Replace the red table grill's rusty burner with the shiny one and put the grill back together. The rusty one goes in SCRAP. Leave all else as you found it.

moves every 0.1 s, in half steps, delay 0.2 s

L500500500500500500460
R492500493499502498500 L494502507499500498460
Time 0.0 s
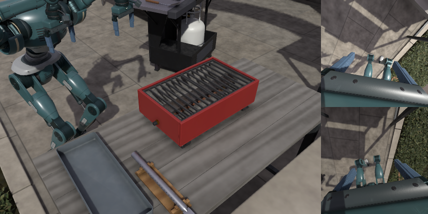C539 R393637523500600499447499415110e328595489 L454641577501600500447500415110e441598650

R477502480495504494500 L483506514497500495460
R458502465493506489500 L470510524496500493460
R442502449492510485500 L456514535493500489460
R432502440489512482500 L448516541491500489466
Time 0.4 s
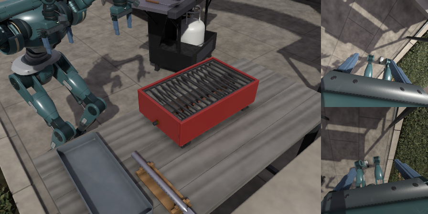C539 R389637520503600497446499416110e325595488 L451642579503600498447500415085e441598652

R427502436486512483500e396540483 L448516541493500489500
R427502436488512484500 L458514535495500490500
R429502437488512484500 L469510526496498493500
R441502447489510488500 L481506515497498497500
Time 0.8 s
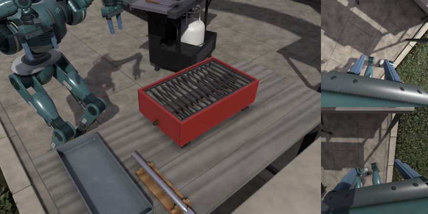C539 R373637506517598487438500422110e299606482 L440646588513599492447500415046e439599667

R457502462490508491500 Le494494507
R477500479
R490500491498502499500
hold
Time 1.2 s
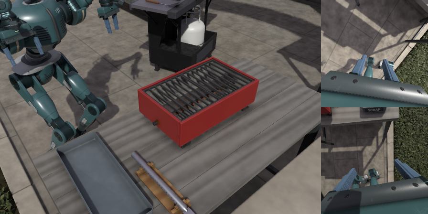C539 R363638498524595480433501425110e288615482 L438647590515598490447500415046e438599670

hold
hold
B502501499
B507503497
B514505495
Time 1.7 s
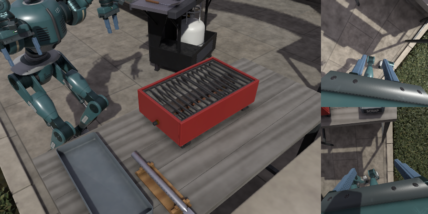C539 R363638497523595479433500426110e287616482 L438647590514599491447500415046e438599669

B522508492
B529511489
B536514487
B541516485
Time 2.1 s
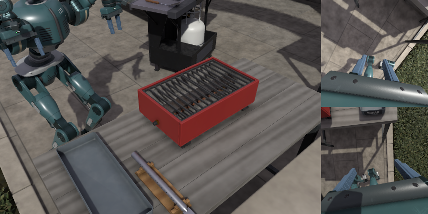C539 R368638495523595479432500427110e294616481 L445647587514598490446500416046e449599665

B547517483
B552519481
B557520479
B560522477
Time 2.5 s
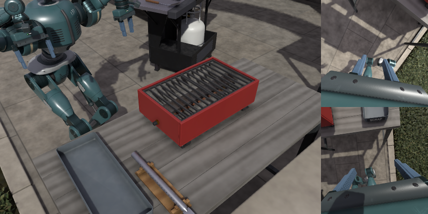C539 R380638490522595478429500430110e304616480 L460647579514598490442500418046e466599658

B562523476
B565524476
B567524475
R502502499 B567524475
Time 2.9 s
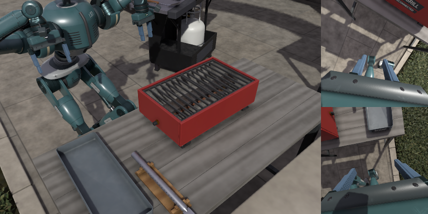C539 R399638481520595477424500435110e322616476 L485647564513599489437500422046e495599643

B566524475
B565524476
B564523476
B562522477
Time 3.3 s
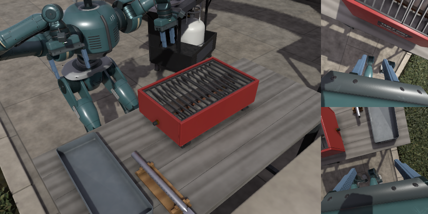C539 R422638468518595475419500442110e347616468 L515647543512599488431500428046e536599618

B559521478
B555520480
B548518482
B543517484
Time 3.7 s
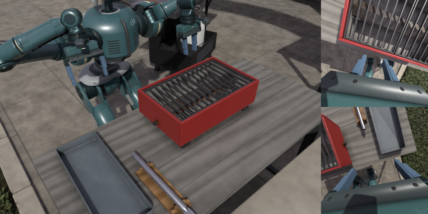C539 R440638455516595474415500447110e365616461 L537647524511599487426500433046e563599598

B538515486
B532512488
B525509490
B518506493
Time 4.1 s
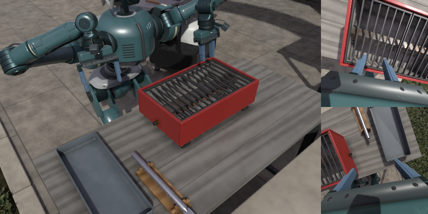C539 R452638447515595473413500451110e376616456 L553647510510599487423500437046e580599584

B511504496
hold
hold
hold
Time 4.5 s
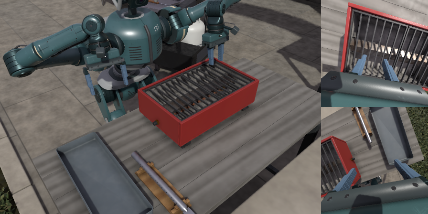C539 R456638443515595473412500453110e380616454 L558647505510599486421500438046e585599579

hold
hold
hold
hold
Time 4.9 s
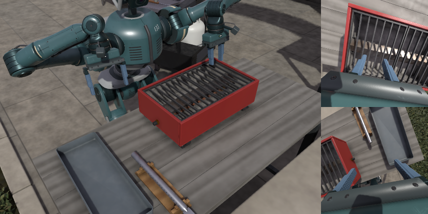C539 R455638443515595473412500453110e379616455 L558647505510599486422500438046e585599580

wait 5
L502516499505500504500
L506532495510500507500
L509550492516502511500
L509558492517502513500
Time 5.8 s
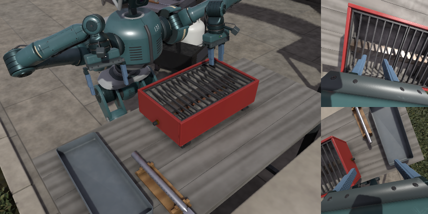C539 R455638443515595473412500453110e379616454 L558648505509599488422500438046e585599579

L506554495514502510500
L503546497507500506500
L502536499e503508497
L502528501500500500500
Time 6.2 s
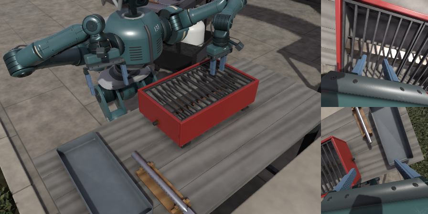C539 R456638443515595473412500453110e379616454 L559659503501600499421500439046e587604574

L499516502
hold
L500500500
hold
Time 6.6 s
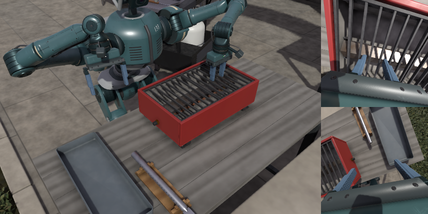C539 R456638443515595473412500453110e379616454 L560665503500600500421500439046e588606573

L500498500500500500460
L500498500500500500460
L500500500500500500460
hold
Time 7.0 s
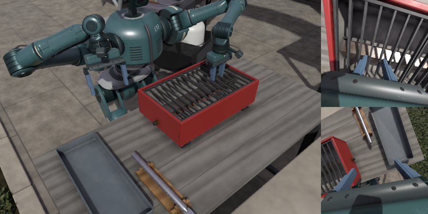C539 R456638443515595473412500453110e379616454 L560665503500600500421500439037e588606573

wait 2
L501482498
L502462501
L507442506
L516434517
